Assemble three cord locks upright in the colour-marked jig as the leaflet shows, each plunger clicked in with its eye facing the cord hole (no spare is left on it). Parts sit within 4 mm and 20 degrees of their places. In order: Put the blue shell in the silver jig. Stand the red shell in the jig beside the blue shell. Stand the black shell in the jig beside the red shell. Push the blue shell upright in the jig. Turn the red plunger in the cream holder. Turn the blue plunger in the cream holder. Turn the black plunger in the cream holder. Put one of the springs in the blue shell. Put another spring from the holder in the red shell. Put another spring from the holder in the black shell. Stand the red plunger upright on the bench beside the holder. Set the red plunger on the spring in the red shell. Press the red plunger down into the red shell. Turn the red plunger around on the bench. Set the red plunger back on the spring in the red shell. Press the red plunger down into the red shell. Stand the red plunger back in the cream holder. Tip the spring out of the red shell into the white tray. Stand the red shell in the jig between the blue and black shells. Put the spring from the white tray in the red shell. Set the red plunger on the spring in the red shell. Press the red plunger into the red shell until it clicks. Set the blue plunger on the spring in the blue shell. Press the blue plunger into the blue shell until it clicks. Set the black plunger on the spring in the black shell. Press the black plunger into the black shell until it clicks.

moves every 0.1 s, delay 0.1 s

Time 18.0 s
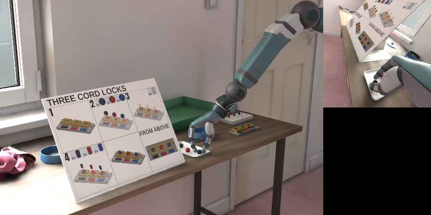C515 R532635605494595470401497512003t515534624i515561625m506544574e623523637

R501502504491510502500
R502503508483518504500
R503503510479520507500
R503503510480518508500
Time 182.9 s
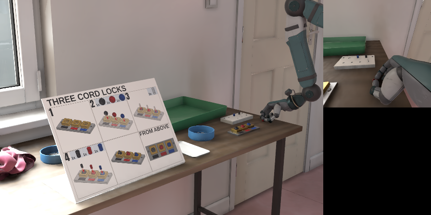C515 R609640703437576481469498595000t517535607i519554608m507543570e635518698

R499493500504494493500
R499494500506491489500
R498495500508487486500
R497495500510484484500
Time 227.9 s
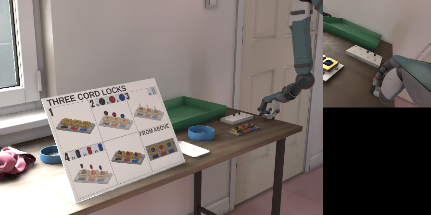C515 R610637702462591483447494585000t517536607i519553608m507544571e640505694

R502504500490517518500
R502504500492514518500
R501503500493511516500
R501502500495508512500
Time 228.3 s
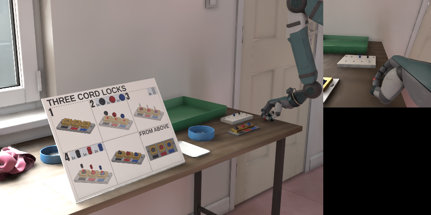C515 R610638702437575482468496595000t517536607i519553608m507544571e635517698

R501502500497505509500
R501501500498503506500
R500501500499502503500
hold
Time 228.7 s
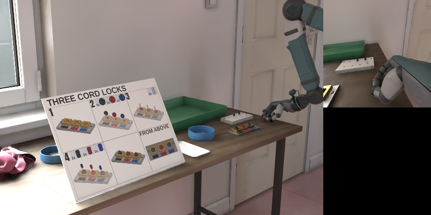C515 R610638702429569483473496596000t517536607i519553608m507544571e633522699

R500500500
R500499500500500500500
R500500500
R500502500
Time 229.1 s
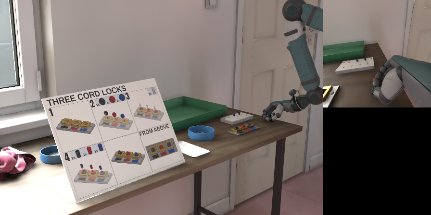C515 R610638702429568483474496596000t517536607i519553608m507544571e633522699

R500503500
R500502500499501501500
R500502500
R500501500500500501500
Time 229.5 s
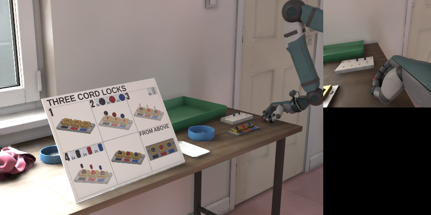C515 R610640702428567483474497597000t517536607i519553608m507544571e632524699

R500501500500500501500
R501501500
hold
R501500501500500500500
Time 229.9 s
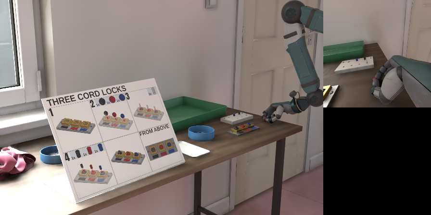C515 R610640702428567483475497597000t517536607i519553608m507544571e632525699

R501500501
hold
R501500500500500500500
hold
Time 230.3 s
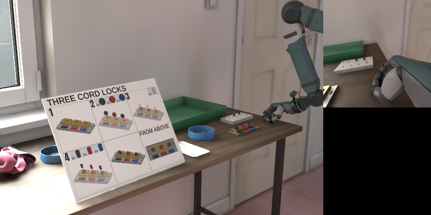C515 R610640702428567484475497597000t517536607i519553608m507544571e632525700

R500500500
Ri500499500
Rt500500499i499503501m500500501
Rt500493500i499509500m500500502
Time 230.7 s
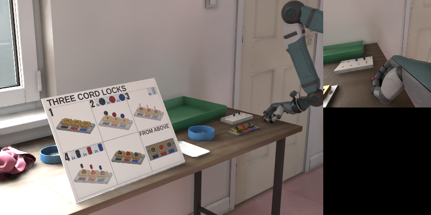C515 R610640702428567484475497597000t517537606i519552608m507544571e632525700

Rt500493501i499511500
Rm500500502
Rt500498500
hold
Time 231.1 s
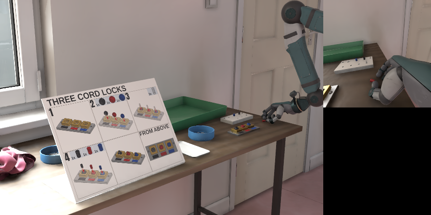C515 R610640702428567484475497597007t517531607i518563608m507544574e632525700

hold
R500499500
R500494500501499499500
R500491500503498497500
R499491501506495494500
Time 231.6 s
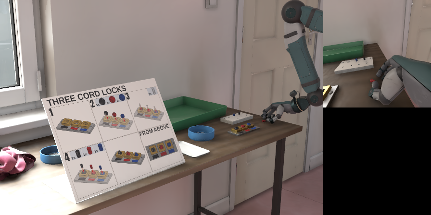C515 R610638702428568484474496596008t517531606i518563608m507544574e633522699

R499494500509492490500
R499496500512488486500
R498497500514485483500
R498497500515483482500
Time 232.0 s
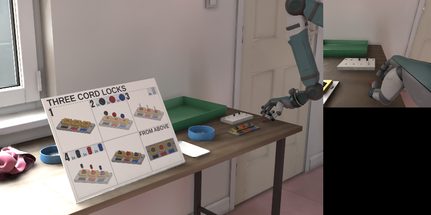C515 R611637703443581486460487591008t517531606i518563608m507544574e637513697

R498497500515482482500
R498497500515481482500
R498497500515479482500
R498498499515479483500
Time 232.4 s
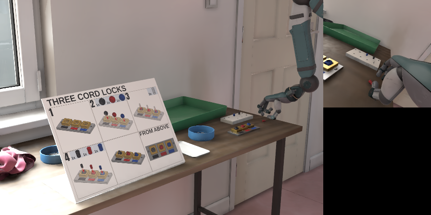C515 R611636703466594493436483575008t517531606i518563608m507544574e640505694

R498498499514478483500
R498498499513479485500
R498499499511481487500
R498499499509484489500
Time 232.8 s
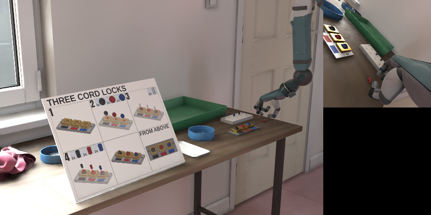C515 R611635703492599508411489545008t517531606i518563608m507544574e644498689

R498499499507487491500
R500500499504491494500
R500500499503495497500
R499500500501497499500
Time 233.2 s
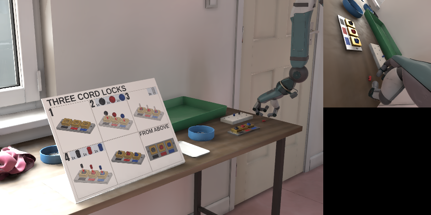C515 R611635703501599517404496528008t517531606i518563608m507544574e645496687

R500500500500499499500
hold
hold
R499500500498504503500
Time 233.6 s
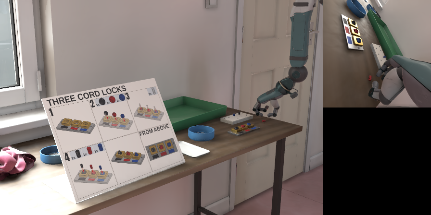C515 R611635703502598518404497527008t517531606i518563608m507544574e645496687

R499500500496508505500
R500501500492513508500
R500501500489518511500
R500502500487521514500
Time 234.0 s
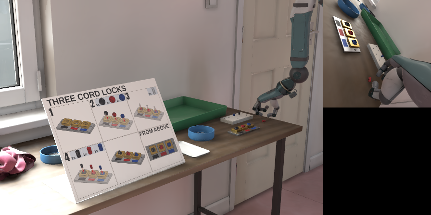C515 R610635703497599511408492537008t517531606i518563608m507544574e644497688

R499502500487521515500
R499503500486521515500
R499502500485520516500
R500502500485519516500
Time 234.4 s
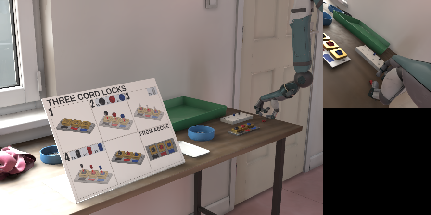C515 R609636702477597495426485566008t517531606i518563608m507544574e641502691

R500503500486518515500
R500503500487516514500
R499502499488514513500
R499502499489512511500
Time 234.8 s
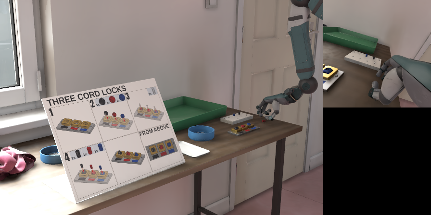C515 R608637702454587485449488585008t517531606i518563608m507544574e638509694

R500502499490510510500
R500504500493508508500
R500506500494506506500
R499508500
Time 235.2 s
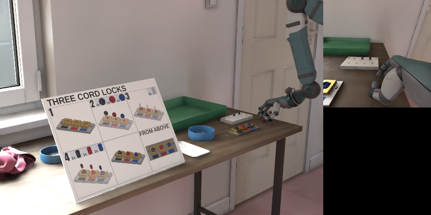C515 R607638701438576481465495594008t517531606i518563608m507544574e634516696

R499508500499501502500
R500505500
R501501500500500500500
R501500500
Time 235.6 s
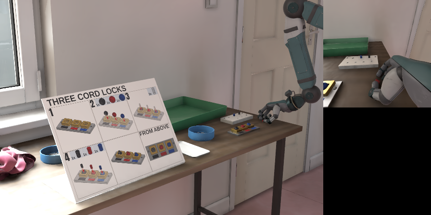C515 R607640701436574481467496594008t517531606i518563608m507544574e633519697

hold
Rt500505500i500495500
hold
R500500501i500495500
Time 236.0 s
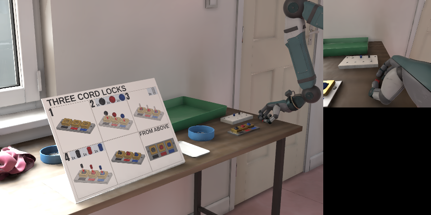C515 R607640701436574481467497594003t517534606i518560608m507544574e633519697

Ri500495500
Rt500501500i500495500
Rt500501500i501495500
Rt500502500i501495500
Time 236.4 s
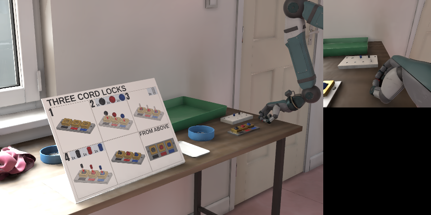C515 R607640702436574481467496594000t517536607i519555608m507544574e633519697

Rt500499499i500499499
Rm500500498
hold
Rt500501500i500498499m500500497
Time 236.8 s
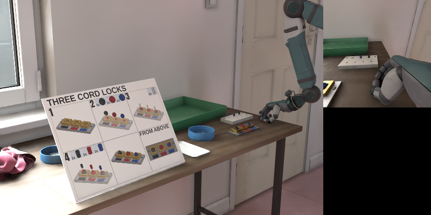C515 R607640702436574481467497594000t517535606i519554608m507544573e633519697

hold
Rt500500501i500499501m499500502
Rt500501500i500499500m499500502
Rm500500501
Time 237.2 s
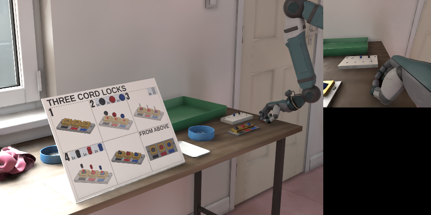C515 R607640702436574481467496594000t517535606i519553608m506544572e633519697

Rt500502499i500498499m500500499
Rm500500498
hold
R500500500501498497500
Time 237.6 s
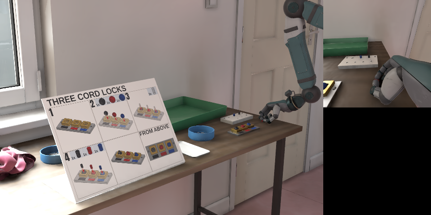C515 R607640702436574481467496594000t517535606i519553608m506544571e633519697

R499500500503496494500
R499500500505493490500
R499499500506490487500
R499499500507488485500
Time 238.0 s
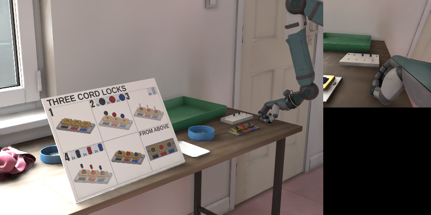C515 R607641702448583480458495591000t517535606i519553608m506544571e636513695

R499499500508486484500
R499499500509485485500
R499499500509484487500
R499499500509484488500
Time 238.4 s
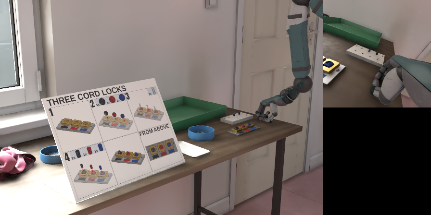C515 R608641702472594483438495579000t517535606i519553608m506544571e639505692

R499499500510483488500
R499499500510483490500
R499500500510483491500
R498500499510484492500
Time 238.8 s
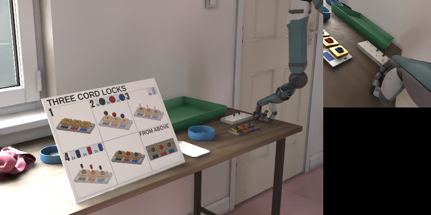C515 R608641702490599493420496560000t517535606i519553608m506544571e641502690

R498499499509485494500
R499499499507488495500
R500500500506491497500
R500500500504494498500
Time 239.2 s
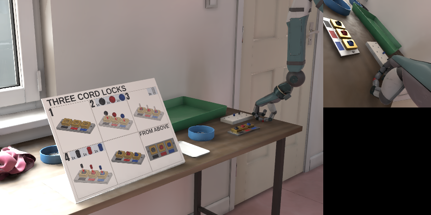C515 R608640702498600504410496544000t517535606i519553608m506544571e641501689

R500500500502496498500
R500500500501498499500
hold
hold
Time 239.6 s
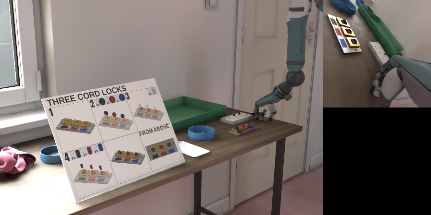C515 R608640702499600506409497541000t517535606i519553608m506544571e641501689

R500500500502497499500
R500500499505493499500
R499500499508489498500
R499500499511485497500
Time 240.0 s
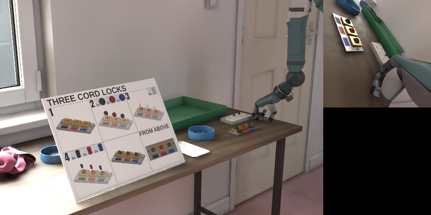C515 R608640702500599513405496532000t517536606i519553608m506544571e641501688

R499500499513483497500
R500500499514483497500
R500501499515483498500
R500501499516483499500
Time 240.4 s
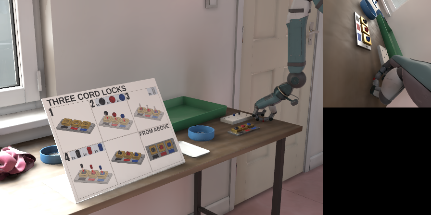C515 R608640703498594533400496506000t517536606i519553608m506544571e639502687

R500500499517483500500
R500500499517484501500
R500500498516487502500
R500500499514489503500
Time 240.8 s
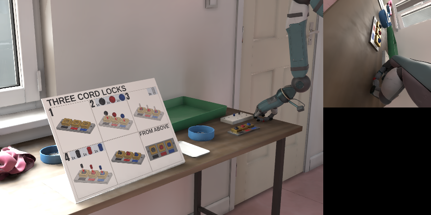C515 R608640703487584553402496482000t517536606i519553608m506544571e636506687

R500501499512491502500
R500501499510493502500
R500500500507495502500
R500500500505497501500t501501500
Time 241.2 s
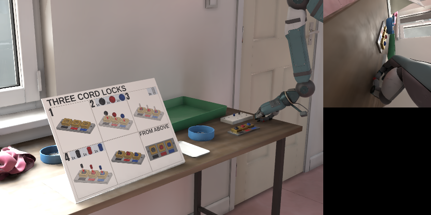C515 R607639703479575562404496472000t517536606i519552608m506544571e633510687

hold
R500501500
hold
hold
hold
